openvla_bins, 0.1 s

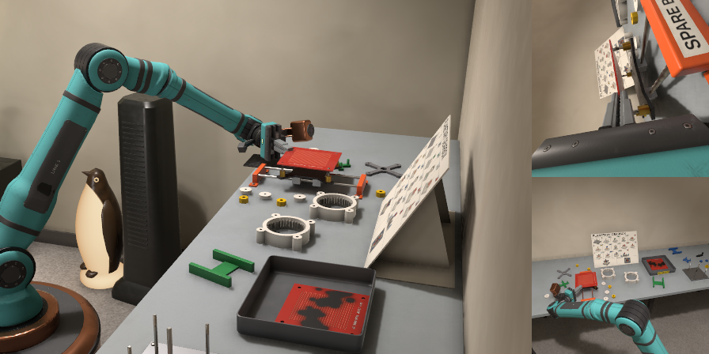R 67 -79 1929, 54 33 -78, -3 93 37, 3. Base. Camera 687, 2 -94 -35

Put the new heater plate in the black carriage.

128 131 129 128 128 128 0 128 128 128
